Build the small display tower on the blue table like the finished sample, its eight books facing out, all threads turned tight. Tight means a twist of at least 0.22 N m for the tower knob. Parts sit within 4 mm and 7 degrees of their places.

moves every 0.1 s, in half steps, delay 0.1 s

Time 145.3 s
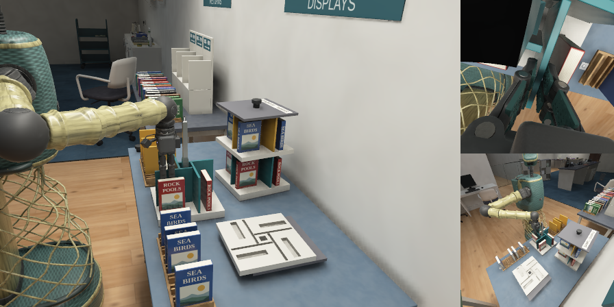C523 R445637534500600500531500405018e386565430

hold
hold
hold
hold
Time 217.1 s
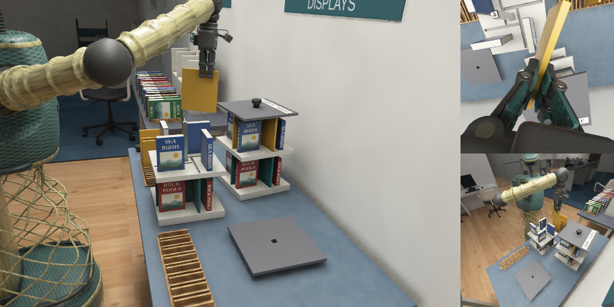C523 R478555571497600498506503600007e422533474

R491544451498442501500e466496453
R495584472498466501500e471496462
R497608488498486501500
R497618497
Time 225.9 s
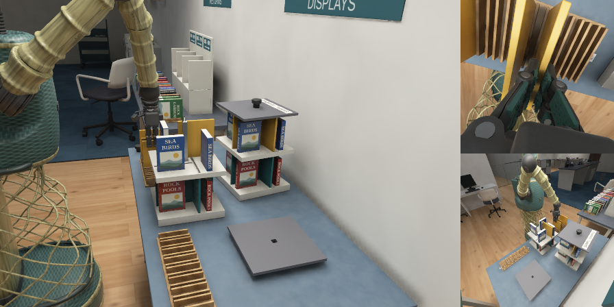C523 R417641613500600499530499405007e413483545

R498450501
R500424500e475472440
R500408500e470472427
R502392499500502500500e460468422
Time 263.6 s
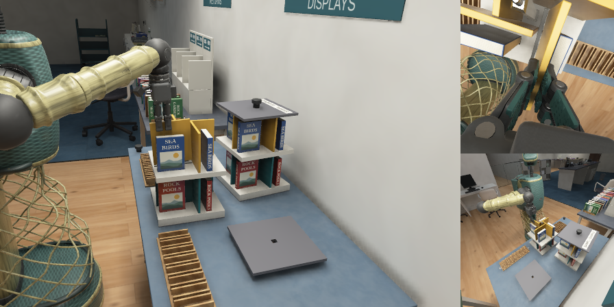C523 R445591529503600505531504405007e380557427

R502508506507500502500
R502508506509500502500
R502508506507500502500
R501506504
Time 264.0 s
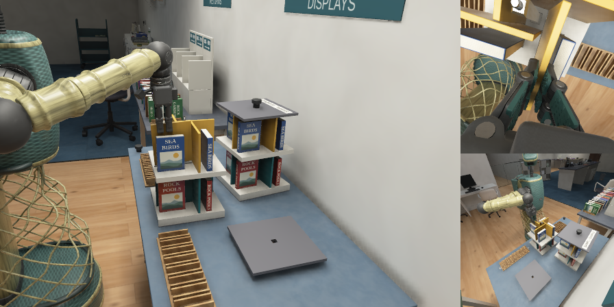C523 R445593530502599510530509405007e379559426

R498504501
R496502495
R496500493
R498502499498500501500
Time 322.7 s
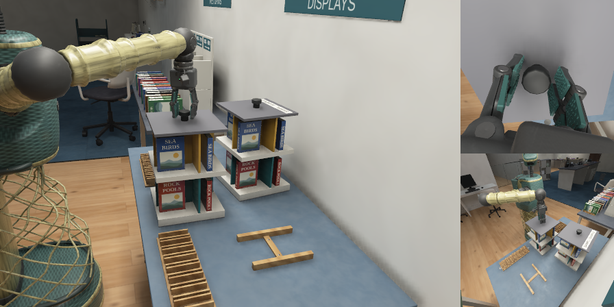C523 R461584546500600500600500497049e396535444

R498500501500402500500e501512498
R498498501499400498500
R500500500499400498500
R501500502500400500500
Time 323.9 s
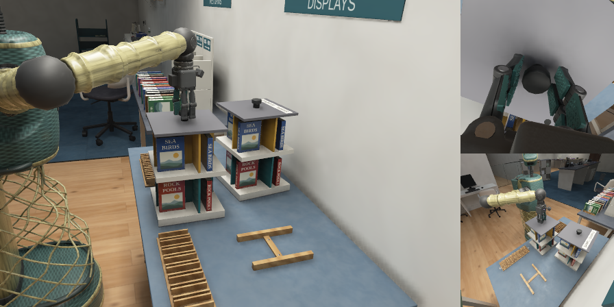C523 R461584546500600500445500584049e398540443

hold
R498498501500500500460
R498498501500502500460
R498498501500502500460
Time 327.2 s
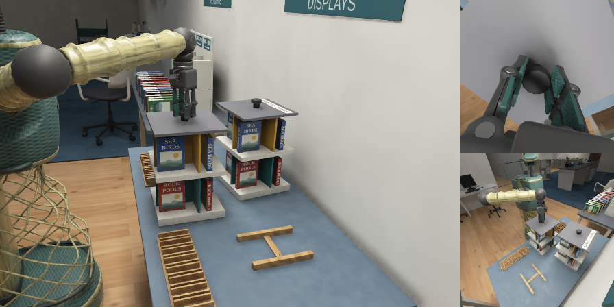C523 R461584546501600499575499433037e396534444

R499498502503568503500
R499498502502546501500e499504498
R499498502502536501500
R499498502504534501500
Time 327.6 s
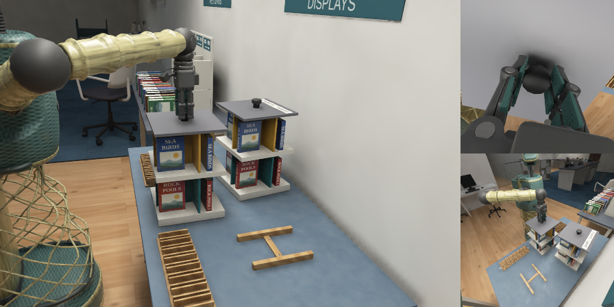C523 R461584546500600498529498404037e396532445

R499498502504534501500
R499498502504536501500
R499498502504558501500
R499498502504586501500e495498497
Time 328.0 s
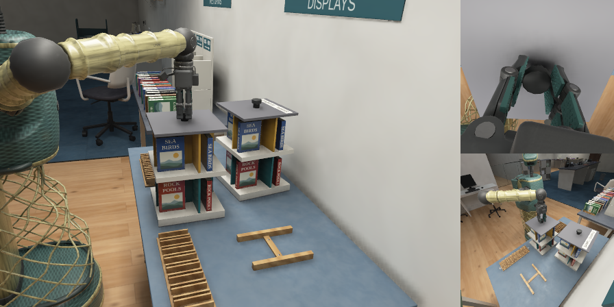C523 R461584546500600498503498400037e396531445

R499498502504580501500
R499498502504554499500
R498498501500478500500
hold
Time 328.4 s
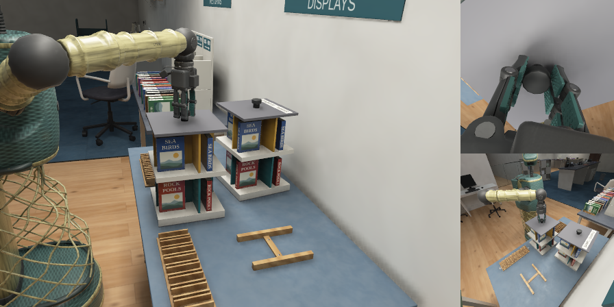C523 R461584546499600499453499412037e395529445

hold
hold
hold
R499498502499514498500
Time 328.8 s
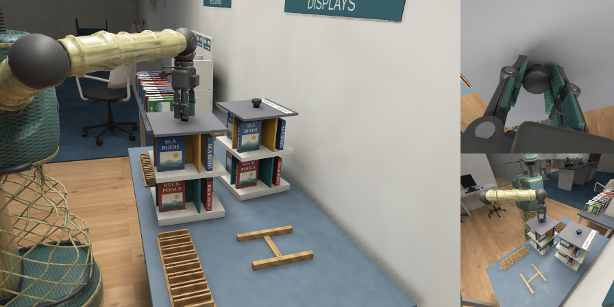C523 R461584546499600499468499405037e395529445

R499498502499528498500e501498502
R499498502500522500500
hold
hold
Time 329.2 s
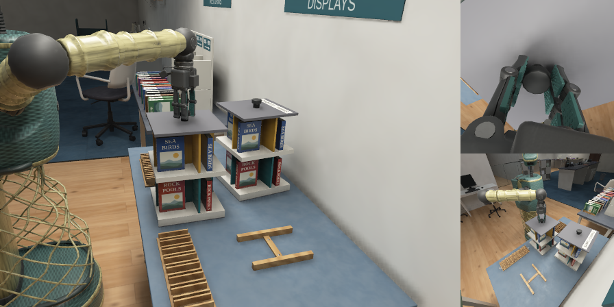C523 R461584546500600499456499410037e395529445

R498498501500522500500
R498498501500540500500
R498498501500530500500
hold
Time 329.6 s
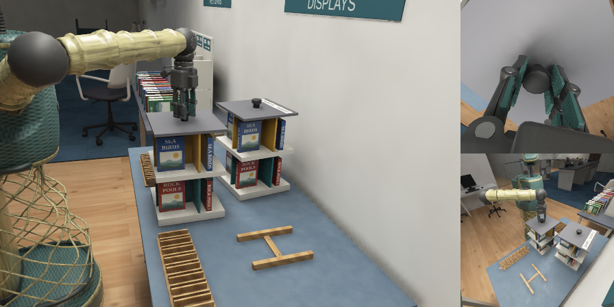C523 R461584546500600499442499419037e395528445

hold
hold
hold
R499498502498502501523
hold
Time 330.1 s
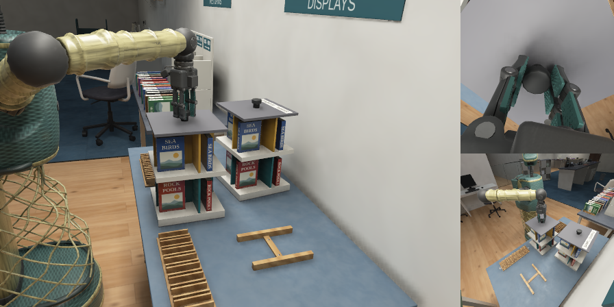C523 R461584546500600499441499419037e395528445

R499500502500502500500
R500500500
hold
hold
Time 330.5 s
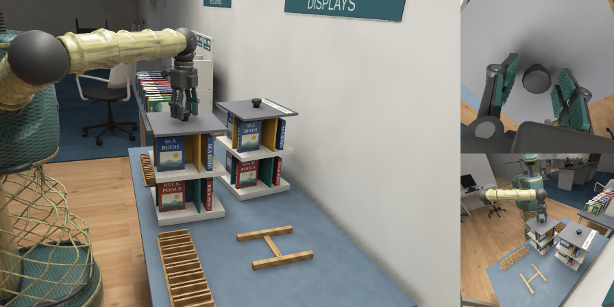C523 R461584545500600498440498420060e395528445

hold
R498480501e500500500
R498458501e498494501
R497436497
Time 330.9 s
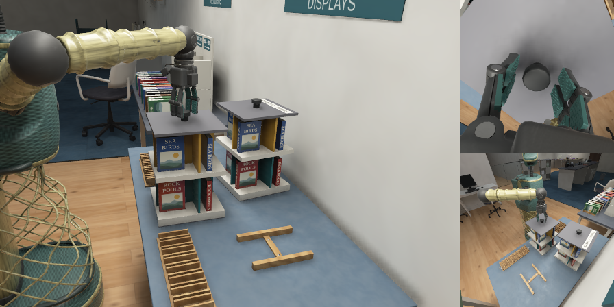C523 R461582545499600498440498420060e395528445

R495424489
R490432463
R486448433
R484466411
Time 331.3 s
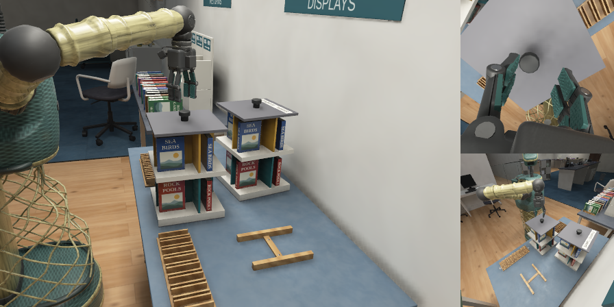C523 R459567540500600499440499420060e392525444

R483478407e463566450
R484486428e473560462
R487490452
R494496477
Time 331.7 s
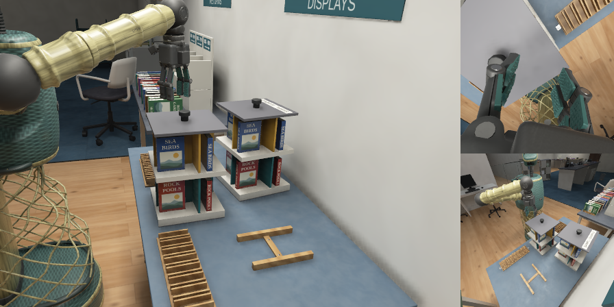C523 R456562522500600499440499420060e384538434

hold
hold
hold
hold
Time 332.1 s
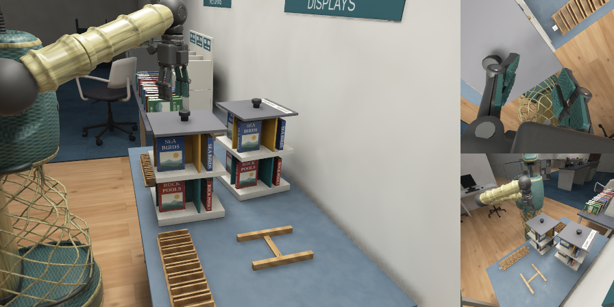C523 R456562520499600499440499420060e383540432

hold
hold
R499498502
hold
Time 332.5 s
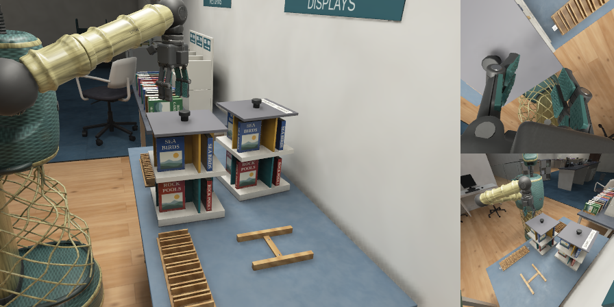C523 R456562520499600498440498420060e383540432

hold
hold
hold
hold
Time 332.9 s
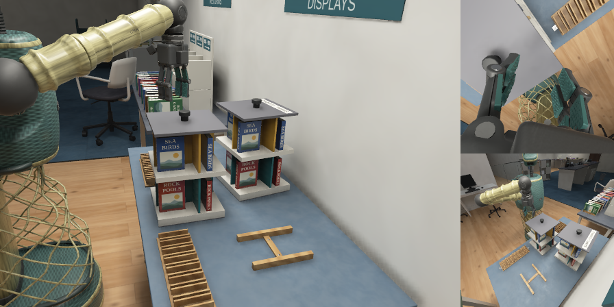C523 R456562520499600498440498420060e383540432

hold
hold
hold
hold
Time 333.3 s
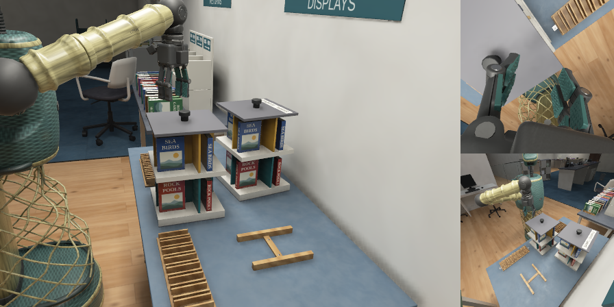C523 R456562520499600498440498420060e383540432

done
